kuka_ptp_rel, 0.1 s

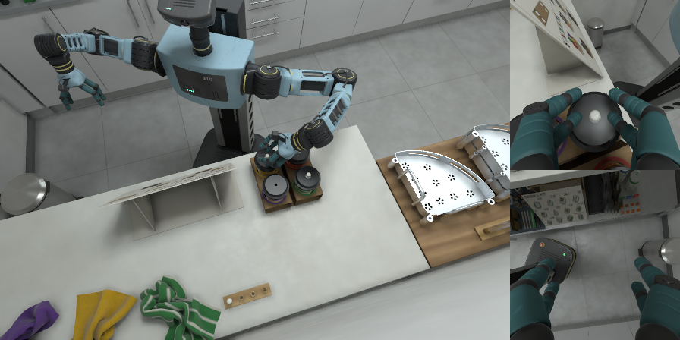R joints 135 113 -93 131 106 -115 90, 287 -403 184, 24 12 -96, 42 -91 -1, 103, tips 19 -60 131, 19 60 132, -19 60 131, -19 -60 131. L joints 110 118 -92 131 -46 84 -149, 296 295 156, 16 -70 -69, -98 -22 0, 34, tips 19 25 131, 19 -25 131, -19 -26 131, -19 26 131. Torso joints 613. Base. Camera 764 413 1087, -39 -13 -91, -29 96 -2

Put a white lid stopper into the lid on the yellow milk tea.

R: GRIP(103.8)
L: PTP_REL {A1 0.27, A2 -0.27, A3 0.71, A4 -0.15, A5 0.47, A6 0.49, A7 0.63}
L: GRIP(34.0)
